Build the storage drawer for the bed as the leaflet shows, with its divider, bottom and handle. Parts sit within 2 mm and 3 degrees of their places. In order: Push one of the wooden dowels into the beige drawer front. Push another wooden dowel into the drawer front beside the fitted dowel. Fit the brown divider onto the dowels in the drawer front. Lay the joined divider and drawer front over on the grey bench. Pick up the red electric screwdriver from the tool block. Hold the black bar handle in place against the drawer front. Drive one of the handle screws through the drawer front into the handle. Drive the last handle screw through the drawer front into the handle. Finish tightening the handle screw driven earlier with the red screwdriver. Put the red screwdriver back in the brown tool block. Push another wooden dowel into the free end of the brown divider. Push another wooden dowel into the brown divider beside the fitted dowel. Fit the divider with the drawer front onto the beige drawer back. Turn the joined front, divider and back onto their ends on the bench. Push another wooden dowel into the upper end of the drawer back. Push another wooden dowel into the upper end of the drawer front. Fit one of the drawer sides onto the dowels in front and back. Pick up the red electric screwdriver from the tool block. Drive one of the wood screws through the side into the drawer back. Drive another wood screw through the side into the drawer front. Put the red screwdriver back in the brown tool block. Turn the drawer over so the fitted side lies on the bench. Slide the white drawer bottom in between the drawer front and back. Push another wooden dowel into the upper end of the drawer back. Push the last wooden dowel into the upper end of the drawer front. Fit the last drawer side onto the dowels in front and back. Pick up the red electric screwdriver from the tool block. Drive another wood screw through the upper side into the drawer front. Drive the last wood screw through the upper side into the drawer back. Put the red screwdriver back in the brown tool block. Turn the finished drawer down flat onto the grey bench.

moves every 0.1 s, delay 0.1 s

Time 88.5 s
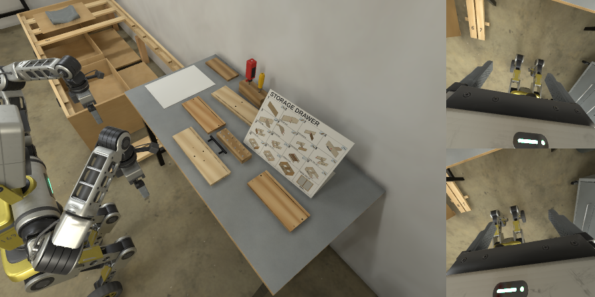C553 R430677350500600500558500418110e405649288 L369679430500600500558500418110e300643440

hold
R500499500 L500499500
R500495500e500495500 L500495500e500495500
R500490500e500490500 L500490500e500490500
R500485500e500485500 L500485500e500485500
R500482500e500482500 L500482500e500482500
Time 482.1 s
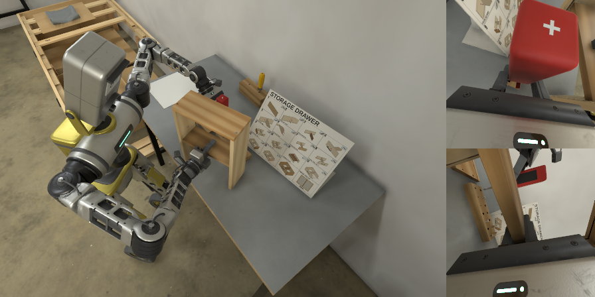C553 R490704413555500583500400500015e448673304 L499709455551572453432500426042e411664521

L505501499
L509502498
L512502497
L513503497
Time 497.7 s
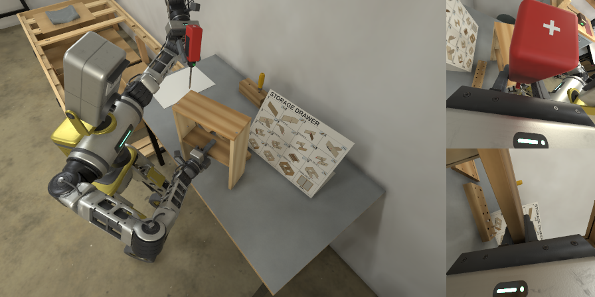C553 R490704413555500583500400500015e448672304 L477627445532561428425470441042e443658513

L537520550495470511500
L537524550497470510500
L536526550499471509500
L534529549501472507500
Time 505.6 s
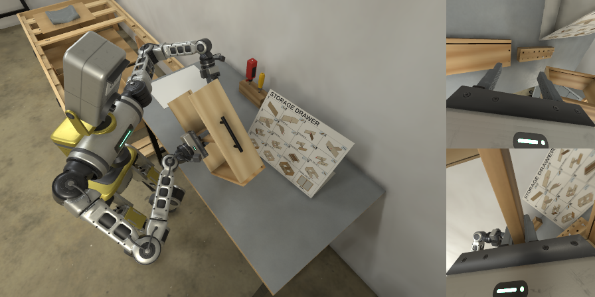C553 R493682409576493565543580458015e436708306 L490700484524588458542452423075e409672521

R500509499518501517500e488524511
R500511498518502517500e486524512
R500513499518503517500e484524513
R500514499517502515500e482522513
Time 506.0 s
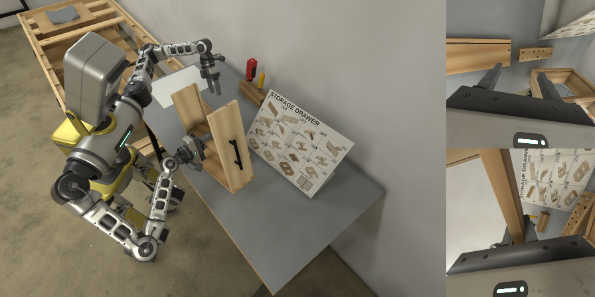C553 R493688408579497561516597484015e430719312 L490700484523588458542452423075e409671521

R500518499514502513500e481521510
R499519499509501509500e483517506
R499519500504501504500e485513503
R499516500501500500500e488508501
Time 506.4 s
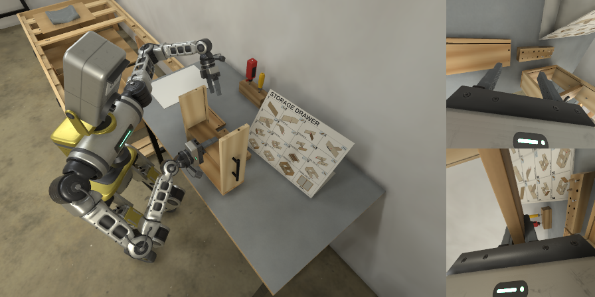C553 R493697408581500559501600499015e422727315 L490700484523588458542452423075e409671521

R499513500e491506499
R499506500e496503499
R499504500501500501530e498501500
R499504501500500500500e499501500
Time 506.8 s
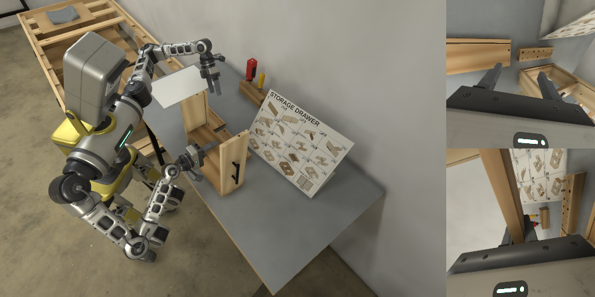C553 R493701408580500559500600500023e419729315 L490700484523588458542452423075e409671521

hold
hold
R500502499
R496501496
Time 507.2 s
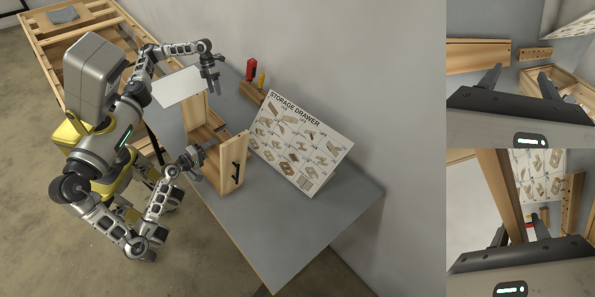C553 R493702408581500559501600500045e419729315 L490700484523588458542452423075e409672521

R491501493
R484501488
R478500484
R475500482
